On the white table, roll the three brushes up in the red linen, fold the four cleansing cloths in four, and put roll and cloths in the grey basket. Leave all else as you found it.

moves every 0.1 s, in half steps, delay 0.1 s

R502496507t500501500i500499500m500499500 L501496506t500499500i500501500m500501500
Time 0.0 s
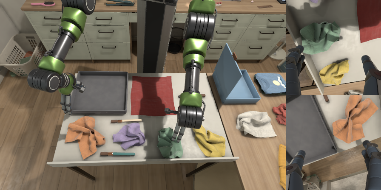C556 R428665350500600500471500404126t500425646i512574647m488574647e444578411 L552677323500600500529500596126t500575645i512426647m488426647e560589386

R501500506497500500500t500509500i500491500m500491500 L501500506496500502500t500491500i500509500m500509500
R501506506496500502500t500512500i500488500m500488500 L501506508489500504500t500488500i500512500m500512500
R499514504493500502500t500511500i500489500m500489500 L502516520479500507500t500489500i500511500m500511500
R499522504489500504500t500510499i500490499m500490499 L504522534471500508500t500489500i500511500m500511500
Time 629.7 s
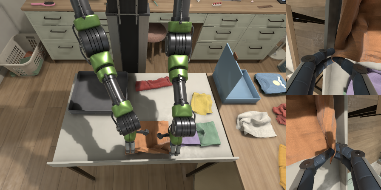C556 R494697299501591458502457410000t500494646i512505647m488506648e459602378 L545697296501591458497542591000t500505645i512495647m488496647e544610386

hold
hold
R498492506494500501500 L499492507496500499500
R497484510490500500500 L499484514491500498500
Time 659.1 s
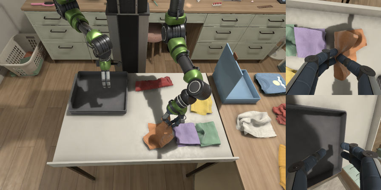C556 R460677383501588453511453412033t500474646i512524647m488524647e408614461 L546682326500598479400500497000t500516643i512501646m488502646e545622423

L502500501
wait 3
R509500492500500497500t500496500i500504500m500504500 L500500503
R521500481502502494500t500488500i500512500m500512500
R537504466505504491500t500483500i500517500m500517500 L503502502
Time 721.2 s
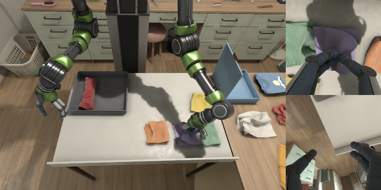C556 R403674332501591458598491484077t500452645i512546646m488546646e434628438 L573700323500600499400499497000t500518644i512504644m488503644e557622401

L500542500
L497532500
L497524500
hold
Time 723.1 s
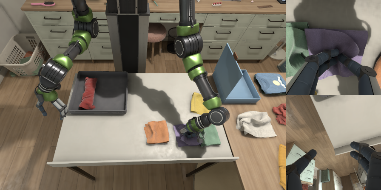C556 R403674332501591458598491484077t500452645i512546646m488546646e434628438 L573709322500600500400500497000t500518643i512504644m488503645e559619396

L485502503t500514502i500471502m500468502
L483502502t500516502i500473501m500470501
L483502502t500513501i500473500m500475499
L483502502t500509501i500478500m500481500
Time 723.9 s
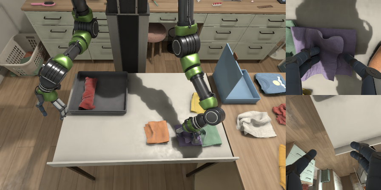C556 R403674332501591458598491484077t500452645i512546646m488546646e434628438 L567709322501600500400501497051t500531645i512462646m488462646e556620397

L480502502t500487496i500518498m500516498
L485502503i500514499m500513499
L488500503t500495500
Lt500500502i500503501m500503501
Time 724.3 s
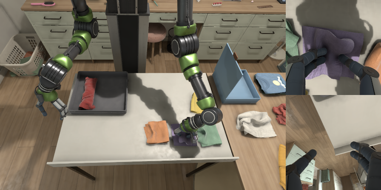C556 R403674332501591458598491484077t500452645i512546646m488546646e434628438 L565710322500600500400500497024t500519642i512479644m488477644e556621398

Lt500502502
Li500500501m500500501
Lt500502501m500500501
Lt500502501i500499501
Lt500502501m500499501
L499498502t500502501
L499496502t500506501i500495501m500495501
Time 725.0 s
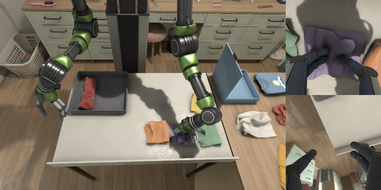C556 R403674332501591458598491484077t500452645i512546646m488546646e434628438 L564709322500600500400500497027t500522645i512479646m488477646e555621398

L499494502t500514501i500486501m500487501
L500488503t500518501i500481501m500483501
L505482504t500515500i500482500m500484500
L509478505i500488500
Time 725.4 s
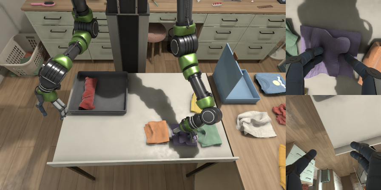C556 R403674332501591458598491484077t500452645i512546646m488546646e434628438 L564708322500600500400500497054t500536646i512466647m488465647e555621399

L515480504499500502500i500495500m500496500
L516486505i500499500
L518490504
L515494504
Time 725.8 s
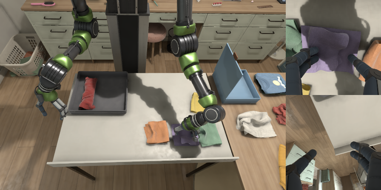C556 R403674332501591458598491484077t500452645i512546646m488546646e434628438 L566705323499600500400499497066t500542645i512458647m488459647e555621400

L510496503
hold
L503498502
hold
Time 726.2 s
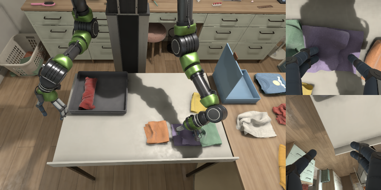C556 R403674332501591458598491484077t500452645i512546646m488546646e434628438 L568705323499600500400499497066t500542645i512459647m488459647e556621400

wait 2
L496498502t500504500i500496500m500496500
L493498502t500513500i500488500m500487500
L490498503i500488500
L489500501501500498500
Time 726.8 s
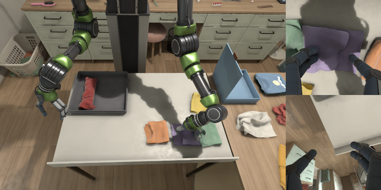C556 R403674332501591458598491484077t500452645i512546646m488546646e434628438 L568705323499600500400499497080t500549646i512452647m488452647e556621400

L488500503
L488500503
L490500503
L492498501
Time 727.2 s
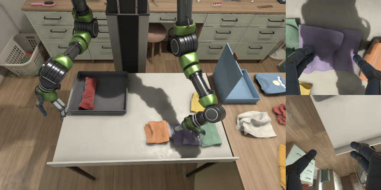C556 R403674332501591458598491484077t500452645i512546646m488546646e434628438 L566705323500600500400500497091t500555646i512447647m488446647e555622400

hold
hold
hold
hold
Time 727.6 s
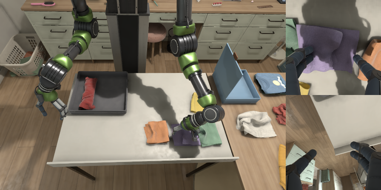C556 R403674332501591458598491484077t500452645i512546646m488546646e434628438 L565705323500600500400500497091t500555645i512447647m488446647e555622400

L500502503
L500506503
L500512503
L499516502
L499518502
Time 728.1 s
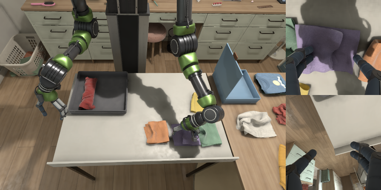C556 R403674332501591458598491484077t500452645i512546646m488546646e434628438 L565707323500600500400500497091t500555645i512447647m488446647e555621400

L499518502
L500516503
L502514501
L500510503
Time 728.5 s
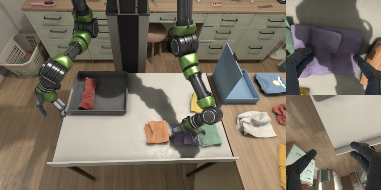C556 R403674332501591458598491484077t500452645i512546646m488546646e434628438 L565709323500600500400500497092t500555645i512446647m488446647e555621399

L500506503
L500502503499500502500
hold
L500500503
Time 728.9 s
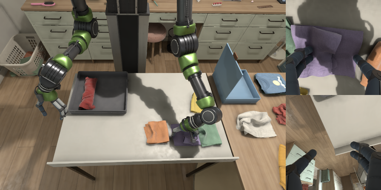C556 R403674332501591458598491484077t500452645i512546646m488546646e434628438 L565709323501600500400501497092t500555645i512446646m488446646e555621399

hold
Li500499500
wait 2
L500502503t500492500i500509500m500509500
Lt500488500i500512500m500512500
Lt500488500i500512500m500512500
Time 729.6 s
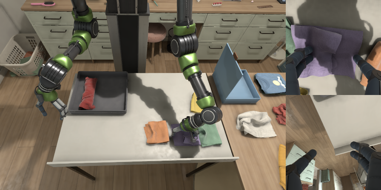C556 R403674332501591458598491484077t500452645i512546646m488546646e434628438 L565709323501600500400501497090t500554646i512447646m488446646e555621399

Lt500488500i500513500m500513500
Lt500488500i500512500m500513500
L498500503t500490500i500512500m500513500
Lt500495500i500505500m500511500
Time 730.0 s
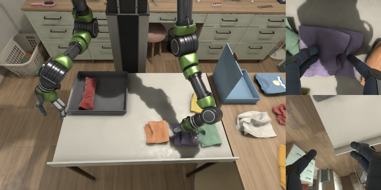C556 R403674332501591458598491484077t500452645i512546646m488546646e434628438 L566709323501600500400501497062t500539646i512460646m488458646e555621399

Lt500496500i500505500m500505500
Lt500499500i500500501m500500501
Lt500493499i500505500m500504500
Lt500488497i500509498m500509499
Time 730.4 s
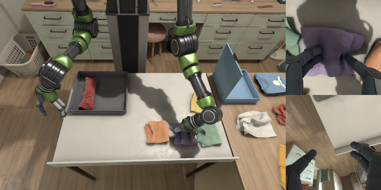C556 R403674332501591458598491484077t500452645i512546646m488546646e434628438 L565709323501600500400501497050t500533646i512466647m488465646e555621399

Lt500486496i500512497m500511498
Lt500491498i500509499m500509499
L498500503t500497500i500504500m500505500
L495500503t500500502i500501501m500502501
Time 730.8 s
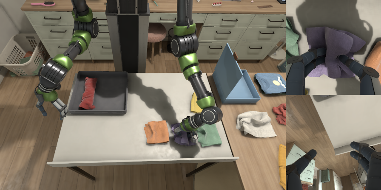C556 R403674332501591458598491484077t500452645i512546646m488546646e434628438 L565709323500600500400500497027t500520643i512477645m488475645e555621399

L490500503t500501502
L489502501t500501501
L489502501
L489502501t500501501i500500501
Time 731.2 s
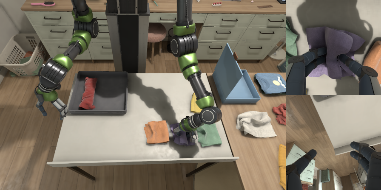C556 R403674332501591458598491484077t500452645i512546646m488546646e434628438 L564709323500600500400500497029t500521644i512477646m488474646e555621399

L488500503m500501501
L488502503t500501501
L488502503
L488502503
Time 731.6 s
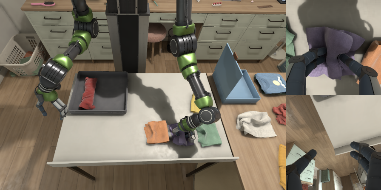C556 R403674332501591458598491484077t500452645i512546646m488546646e434628438 L563709323501600500400501497031t500523645i512476647m488473646e554621400

L488502503
L488502503
L489502501
L490502503
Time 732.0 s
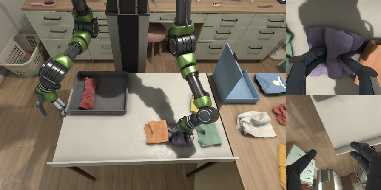C556 R403674332501591458598491484077t500452645i512546646m488546646e434628438 L561709323501600500400501497031t500523646i512476647m488473647e553622400

L493502502
L495502503
hold
hold
